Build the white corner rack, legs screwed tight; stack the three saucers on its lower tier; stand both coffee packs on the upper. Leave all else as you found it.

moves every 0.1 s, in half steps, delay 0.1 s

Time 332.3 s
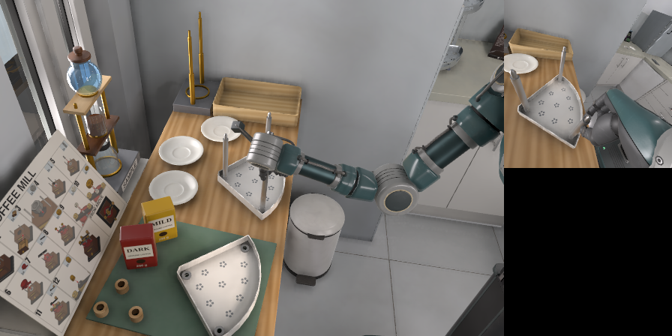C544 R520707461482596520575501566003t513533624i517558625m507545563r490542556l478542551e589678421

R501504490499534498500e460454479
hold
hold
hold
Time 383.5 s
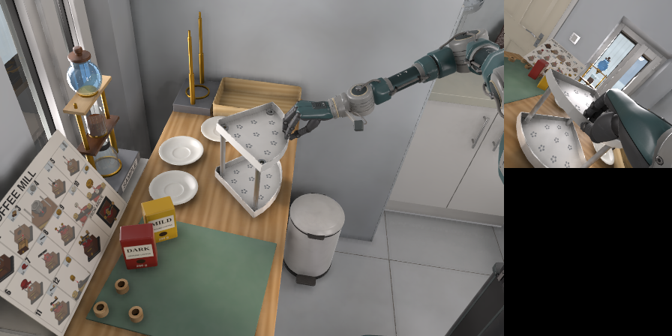C544 R537699491449586496415449492000t516539624i521553626m504551624r487550622l472550609e656638514

hold
R501498496502502500500
R501500494503502497500
R500502494503502495500
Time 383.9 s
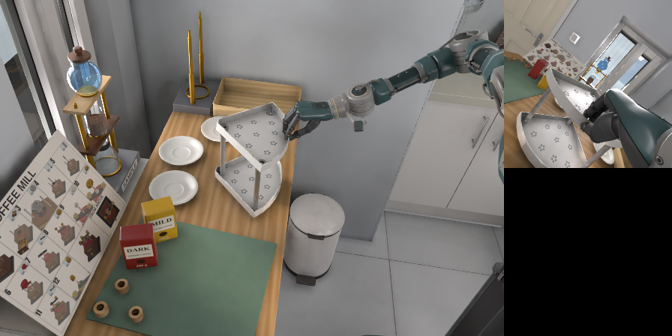C544 R537699491449586497414449493000t516539624i521553626m504551624r487550622l472550609e656638514

R498502493503502495500
R498502491503502497500
R500502492505502495500
hold
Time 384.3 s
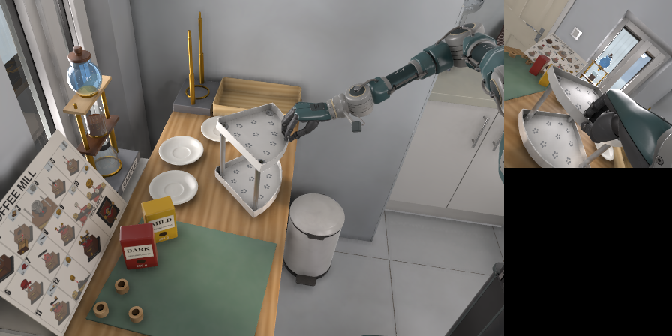C544 R537700491453588499412453493000t515539624i521552626m504551624r487550622l472549609e652634515

hold
R501500494500500500500
hold
hold
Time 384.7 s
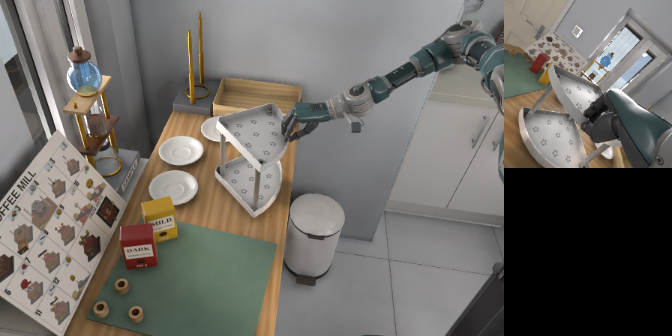C544 R537700490454589500411454493000t515540623i521552626m504551624r487550622l472549608e651632516

R501490496500500502500
R503480497499498504500
R503474497
R505470497500498506500
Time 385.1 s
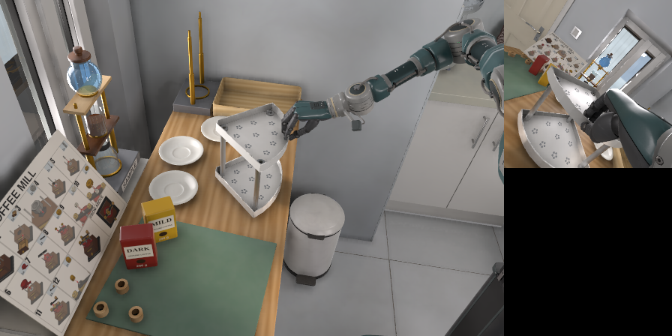C544 R537698490453588499412453494000t515539623i521553626m504552624r487550622l473548608e651631516

R504466499500498508500
R506468500498498508500
R504470501498498508500
R503474503r502492496
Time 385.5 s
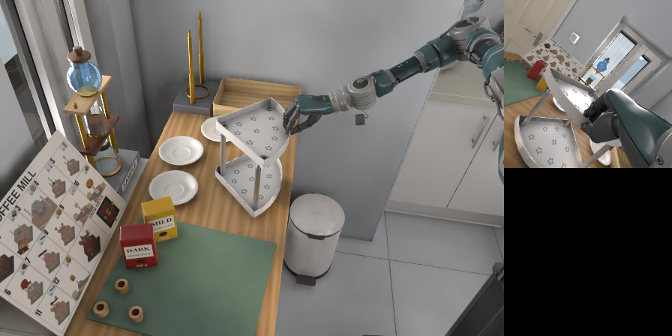C544 R538693490451587497413451493000t515539623i521553626m504552625r487551622l472549609e654629516

R504482501
R502490499
hold
R500494498501500504500
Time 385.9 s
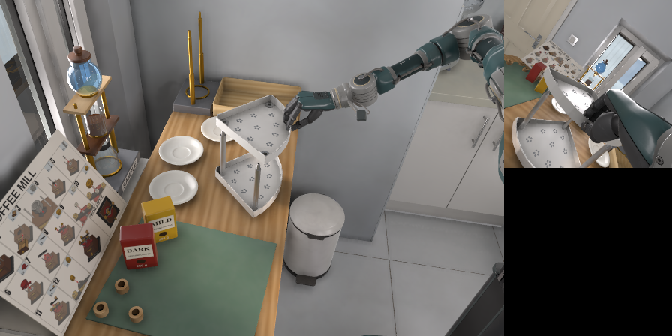C544 R538690491450586497414450493000t515539623i521553626m504552625r488551622l473549608e655628516

hold
R505496497
hold
hold
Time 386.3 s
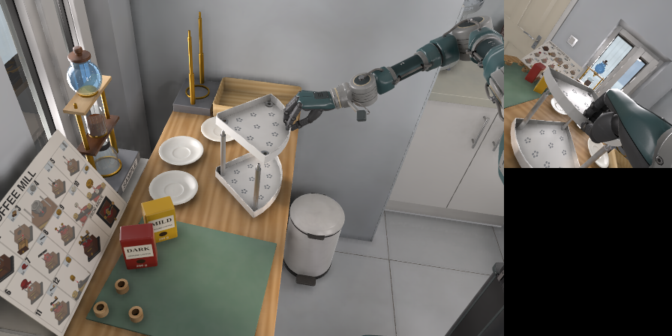C544 R538690491449586497414449493000t515539623i521553626m504552625r488551622l472549608e656629516

R502494499502502500500
R503494497504506499500e486472507
R503502495507506498500t500534482i497475487m501496498r501492495e480472507
R503514495507506498500e483488504
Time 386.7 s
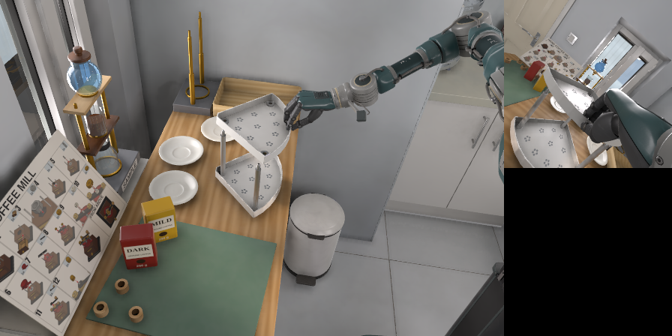C544 R538690491450587500413450494000t515539623i521553626m504552625r488551622l473548608e654626517

R502518499e494512499
R502514499502502500500e499516498
R503508497e503518497
Re505514497
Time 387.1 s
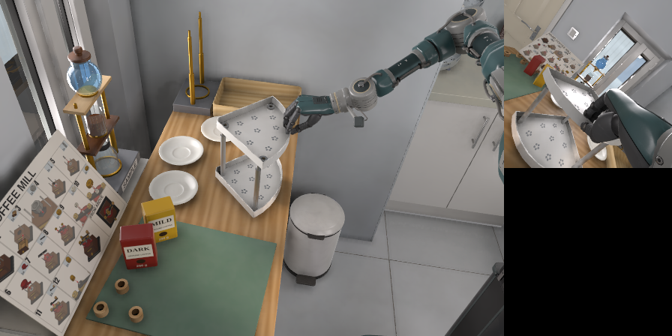C544 R538694491452588503412452495000t515539623i521553626m505552625r488552622l472549608e651625517

hold
hold
hold
R502498499
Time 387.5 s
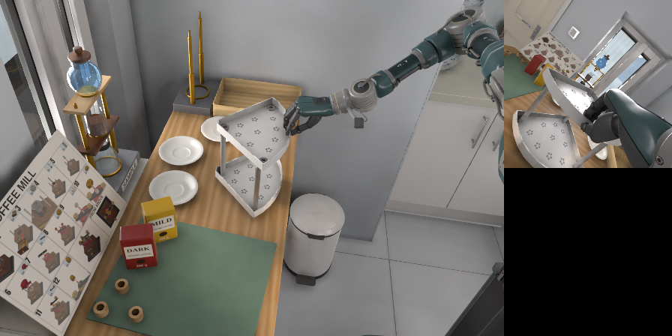C544 R538695491452588503412453495000t515539623i521553626m505552625r488552622l472549608e650625517

R502500499499502504500
R502504499
R503506497499502504500
R503506497
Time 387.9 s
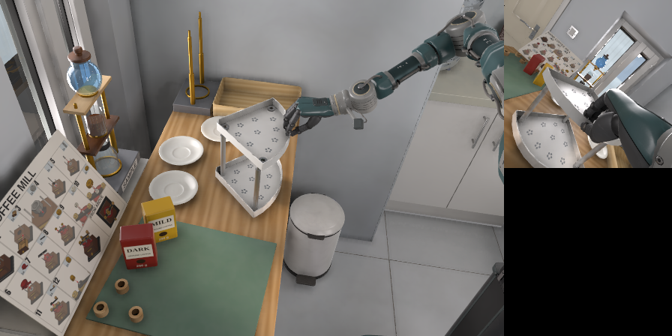C544 R538696491452588503412452496000t515539623i521553626m505552625r488552622l472549608e651627517

R501506496
R501506496
R501506496
R502506499
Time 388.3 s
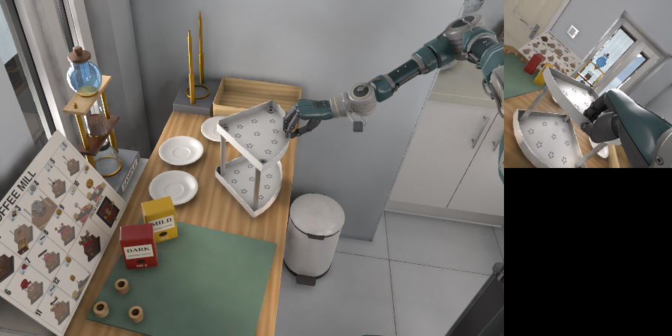C544 R538698491452587503413452496000t515540623i521553626m505552625r488552622l472548608e651629517

R502506499
R502506499
R501502496
Rt501533482
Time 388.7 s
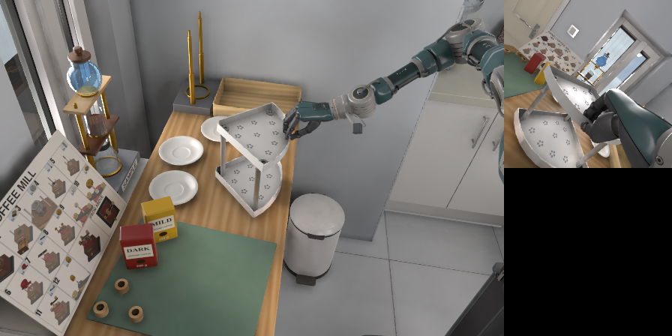C544 R538699491451587502413451496000t515540623i521552626m505552625r488552622l473548608e652631516

hold
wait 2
R501500496502500499500
R500502498505500497500
R499502498505500497500
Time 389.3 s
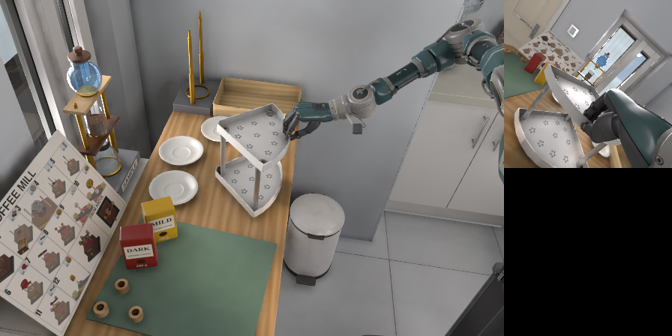C544 R538700491452588503412453496000t515540623i521552626m505552625r488552622l473548608e651630516

R499502498505500497500
R499502498505502497500
R500502498505502497500
hold
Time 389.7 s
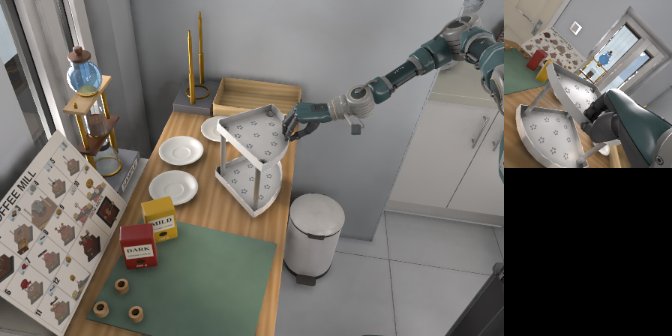C544 R538700491454589505411455495000t515540623i521552626m505552625r488551621l473548608e649629517

hold
R500490500500500502500
R502480499499500504500
R502474499499500504500
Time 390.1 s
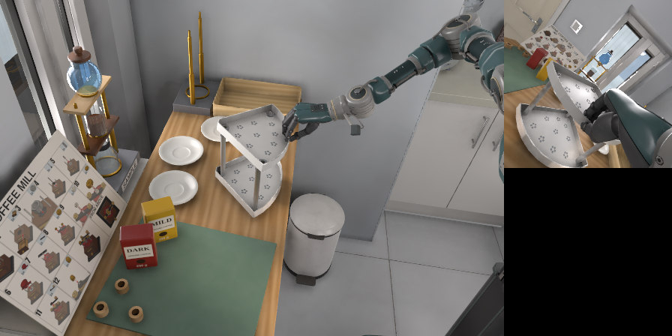C544 R538700491455589505411455495000t515540623i521552626m505552625r488552622l473548608e648628517

R502470499499500506500
R501468496
R503468497499500506500
R503468497499500506500
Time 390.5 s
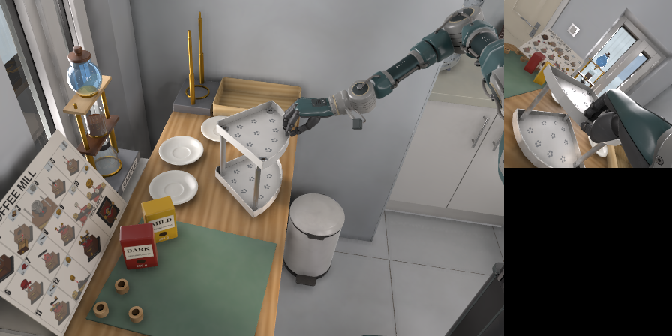C544 R538695491453588504412454496000t515540623i521553626m505552625r488552622l473548608e649623518

R506474500499500506500t502533483r501491495
R504480499
hold
hold
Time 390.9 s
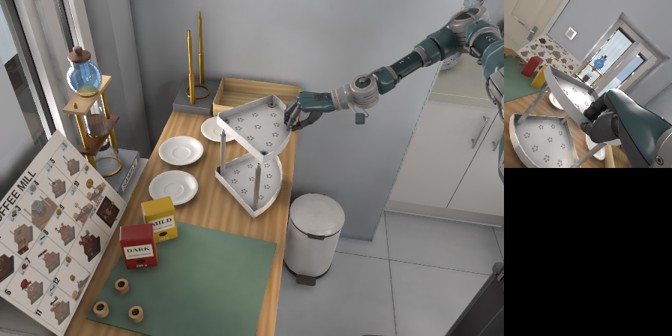C544 R538691492452588502412452496000t515540623i521553626m505552625r487552621l473548608e652624517

hold
R501496496502500500500
R499498496504500499500
R496502493505500497500
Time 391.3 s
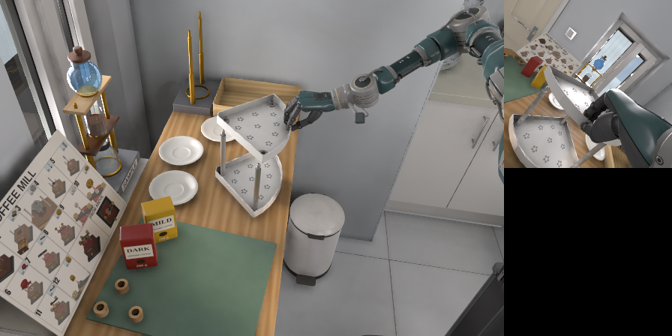C544 R538691492452588503412452496000t515540623i521553626m505552625r487552621l473548608e652623517

R496506493503500497500
R497512495502500499500
R501514496e466470504
Re475476502
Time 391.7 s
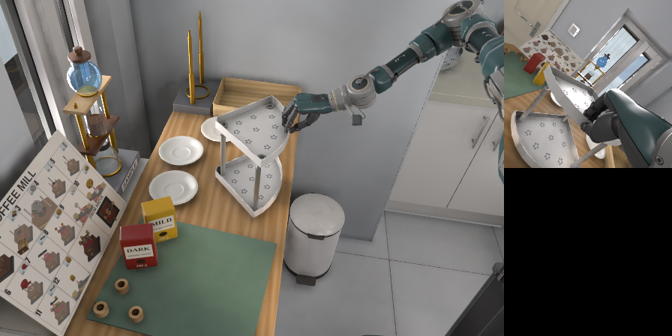C544 R537693491455589505411455495000t515540623i521553626m505552625r487552621l473548608e646619518

Re492494500
hold
hold
hold
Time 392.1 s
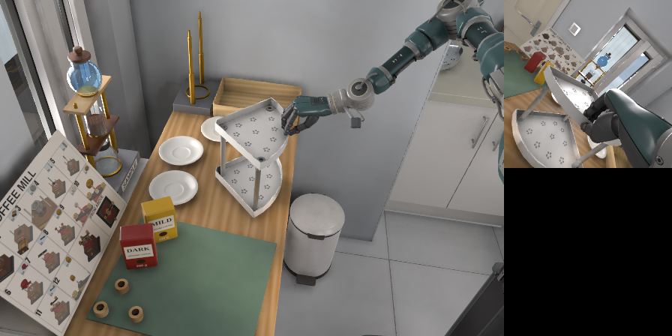C544 R537695491455589505411455495000t515540623i521553626m505552625r487552621l473548608e642615519

hold
hold
R502498499500502500500
Re500502500
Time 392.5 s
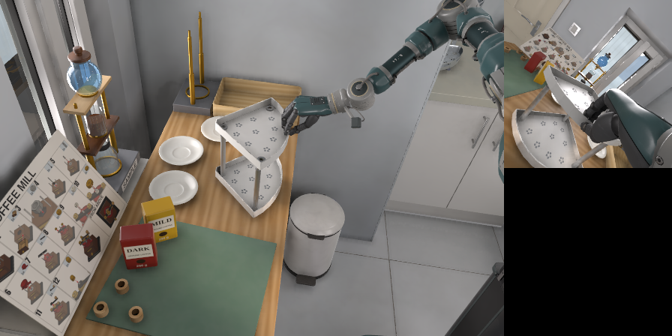C544 R537695491456589505410456496000t515540623i521553626m505552625r487552621l473548608e641615519

R503498497
R503498497e500502500
R503500497e496498501
R503502497e494498500
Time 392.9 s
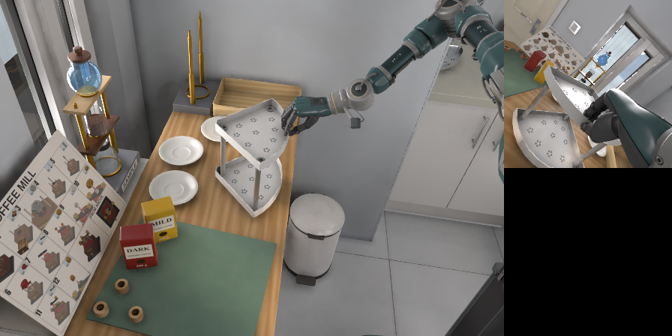C544 R537696491456590505410456496000t515540623i521553626m505552625r487552621l473548608e639613518

R503502497e494500500
R503504497e493498502
R502502499t503533483m500495497r503490495e490498499
R503504497501500502500e487496501
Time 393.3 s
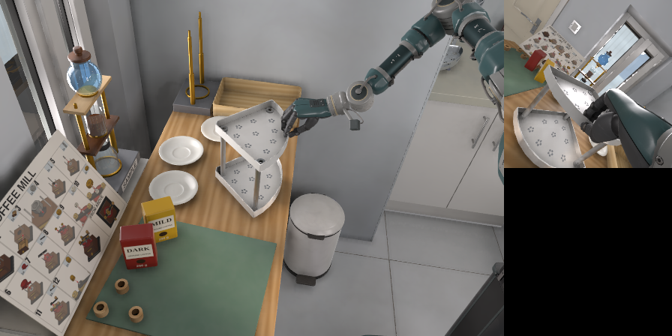C544 R537697491456590505410456496000t515540623i521553626m505552625r487552621l473548608e637612518

R503504497
hold
hold
R503496497
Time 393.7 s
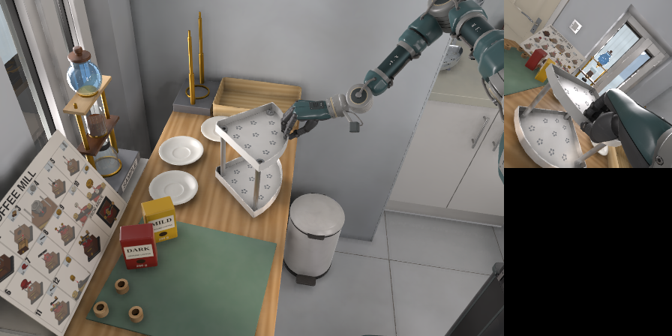C544 R537698491456590505410456496000t516540623i521553626m504552625r489551621l473548608e634610518

hold
hold
R502496499
R504496501501498502500m500495498r500492495
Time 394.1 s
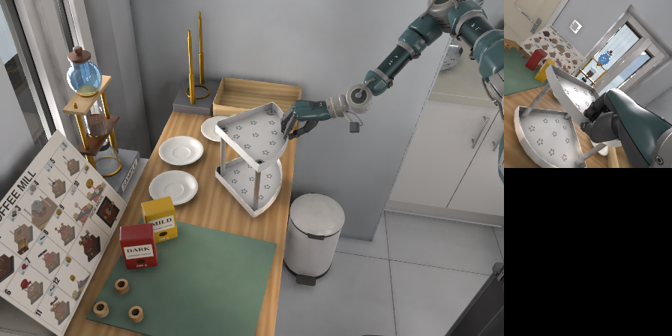C544 R537698491456590505410456496000t516540623i521553626m504552625r489551621l473548608e634610518

hold
R504498501
R504500501501498502500
R504504501
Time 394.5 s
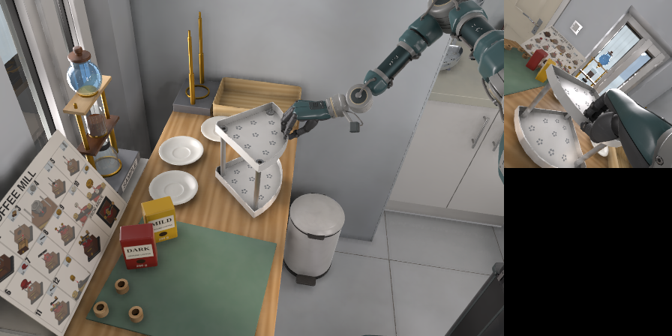C544 R537699491456590505410456495000t516540623i521553626m504552625r487551621l473548608e635611518

R504504501
R504504501
R504502499e488496497
R504502499e488490499
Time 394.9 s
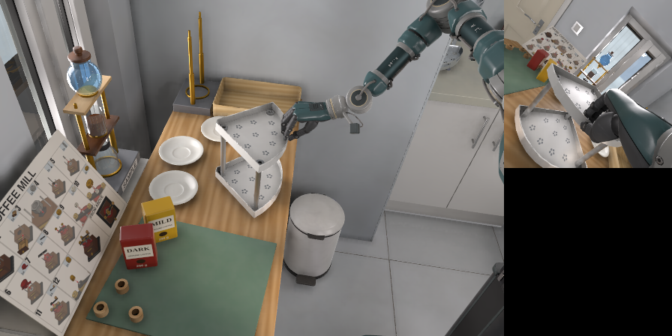C544 R537700491455589505411456494000t516540623i521553626m504552625r487551620l473548608e634610518

Re494496499
hold
hold
hold
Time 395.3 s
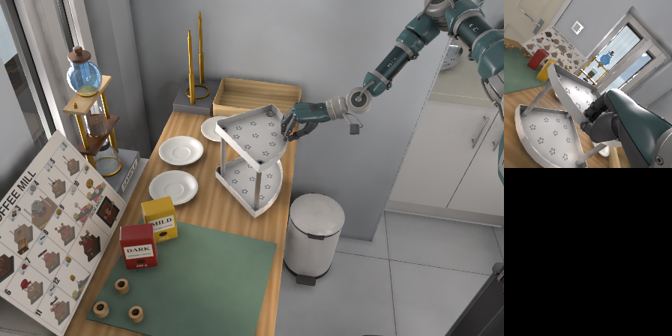C544 R537700491455589505411456494000t516540623i521553626m504552625r487551620l473548608e632609518

R502496499500500500500
R502496499503500497500
hold
R503496497503500495500t501532484m500495497
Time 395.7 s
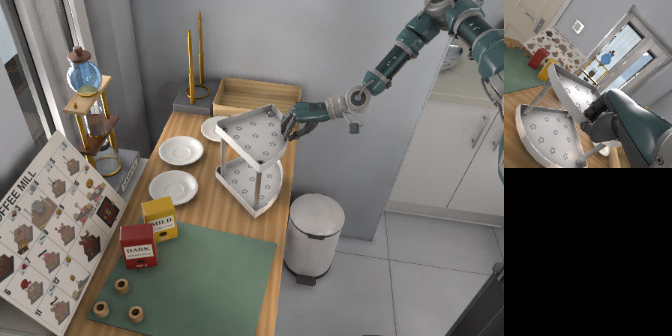C544 R537700491457590506410458494000t516540623i521553626m504552625r487551620l473548608e631608518

R503496495503500495500
R503496495503500495500
R503496495505500497500
R503494497505500497500
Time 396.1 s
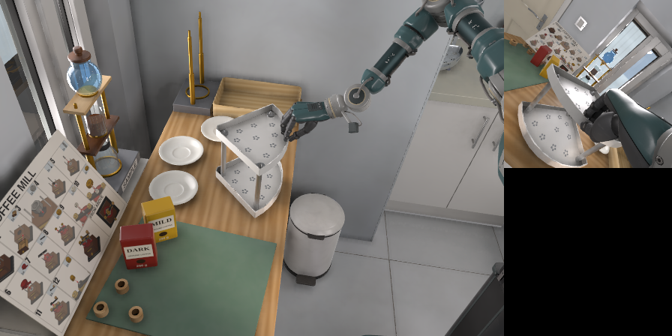C544 R537700491461592507408461493000t516540624i521553626m504552625r487551620l473548608e629606517

R503494497503500497500
hold
hold
hold
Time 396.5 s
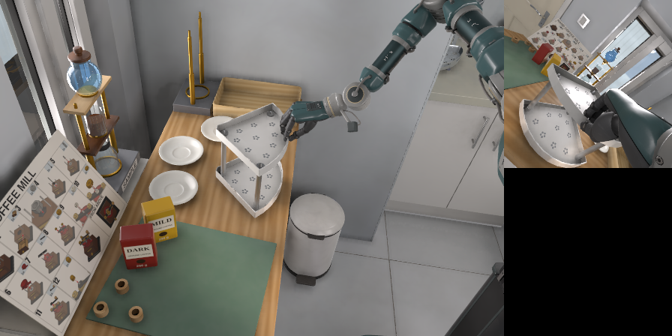C544 R538700491463593508407464492000t516540624i521553626m504552625r487551620l473548608e627603517

R503498497500500500500t500517493i498487494m501497498r501497498
Rt500499500i500499500m500499500r500499500
Ri500501500m500501500r500501500l500501500
Rt500498500i501501500m500501500r500501500l500502500
Rt500499499i500501499m500502499r500502499l500503500
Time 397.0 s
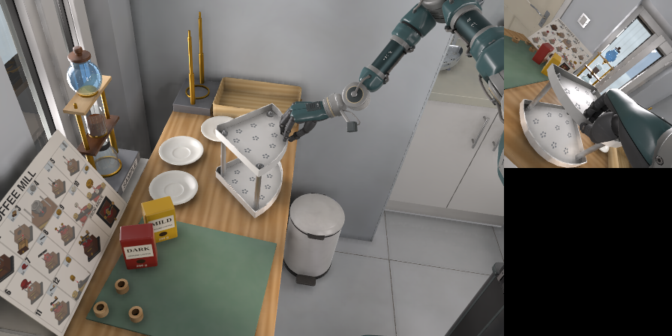C544 R537700491463593508407464492002t516537624i521555627m504553625r487553621l473549608e627603517

Rt500498500i500502500m500503500r500503500l500504500
Rt500492500i500512500m500510500r500509500l499511501
Rt499493501i500511499r500510501l499513501
Ri500507498
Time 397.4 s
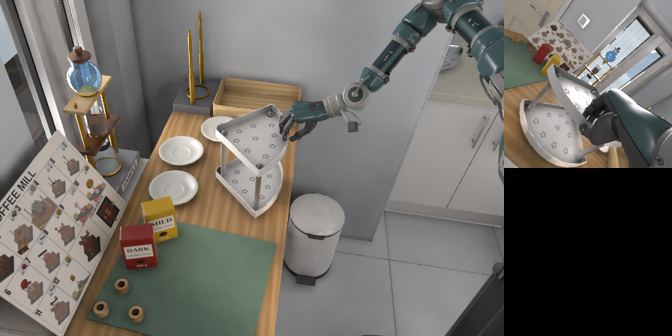C544 R538700491463593508407464492016t516532624i521564626m504561625r487560621l472559609e627603517

Ri500500499l500507500
Rl501504500
Rl501502500
hold
R503494497
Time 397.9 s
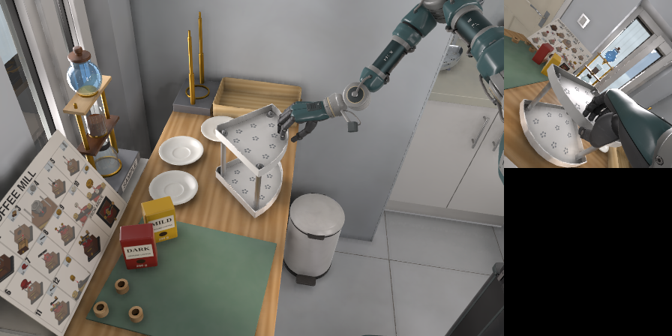C544 R538700491463593508407464492019t515530624i521564625m504564625r487564621l472566609e627603517

R503486497
R503472497
R509460496e519472499
R522450495e520452495
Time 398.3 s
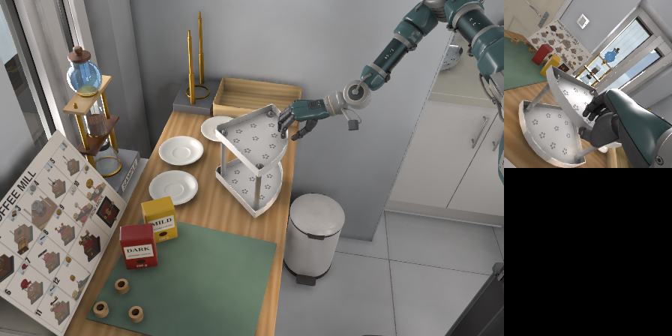C544 R538697491463593508407464492019t515530624i521564625m504564625r487564621l472566609e629600516

R542448498e527438490
R562454501e536434489
R574468502e538440487
R569478503e532450488
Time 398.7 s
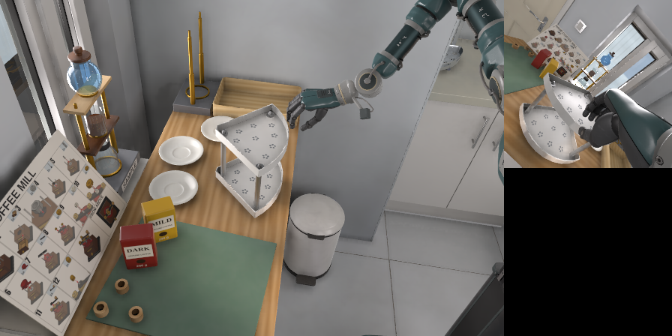C544 R545688491463593508407464493019t515530624i521564625m504564625r487564621l472566609e633590515

R551488503e521466489
R525494500
hold
hold
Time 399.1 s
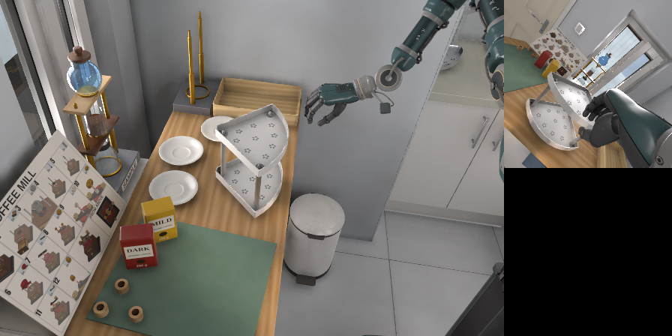C544 R555685492463593508407463493019t515530624i521564625m504564625r487564621l472566609e638582513

hold
hold
R501500496
hold
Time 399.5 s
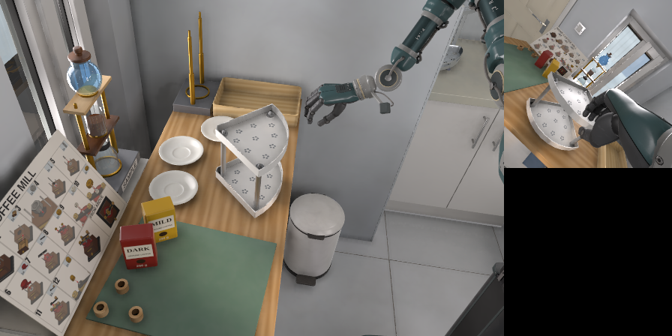C544 R555685493463593508407464493019t515530624i521564625m504564625r487564621l472566609e638582513

hold
hold
Re513512505
R502500499e531524510
Re542534513
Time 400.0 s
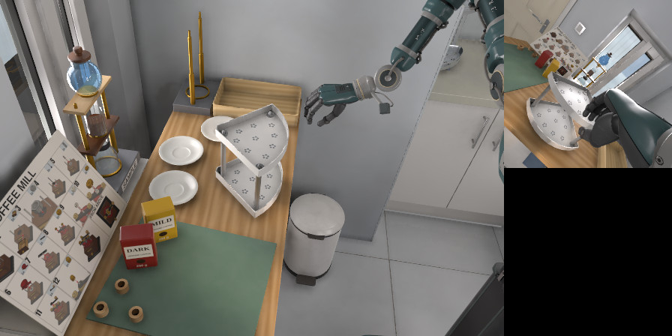C544 R555685492463593508407464493019t515530624i521564625m504564625r487564621l472566609e638583513

Re543536511
Re539532510
Re535532507
Re532530506
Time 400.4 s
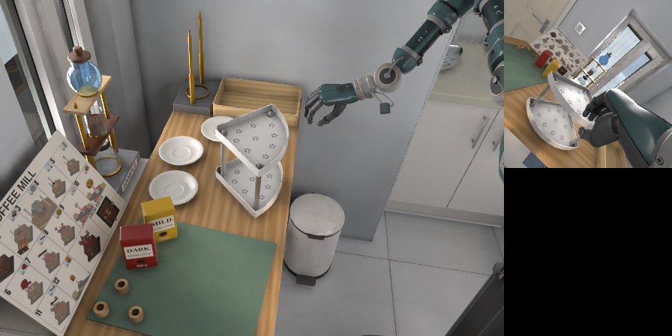C544 R555685493463593508407464493019t515530624i521564625m504564625r487564621l472566609e646589515

Re530528505
Re526528503
Re526526503
Re524524502
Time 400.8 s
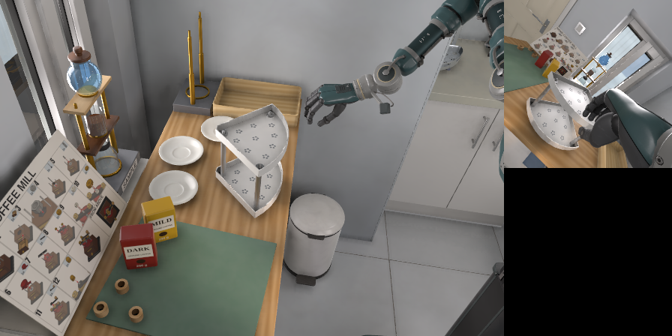C544 R555685493463593508407464493019t515530624i521564625m504564625r487564621l472566609e652595516

Re522522502
Re520524501
Re520520501
Re518520501
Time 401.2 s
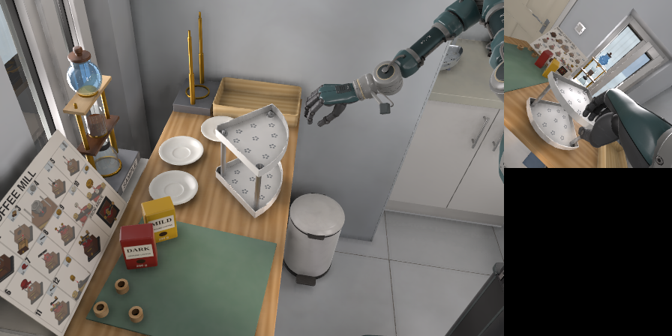C544 R555686492463593508407464493019t515530624i521564625m504564625r487564621l472566609e657601516

Re521524499
R500496498502500500500e519522499
Re519520499
R502498499e517522498
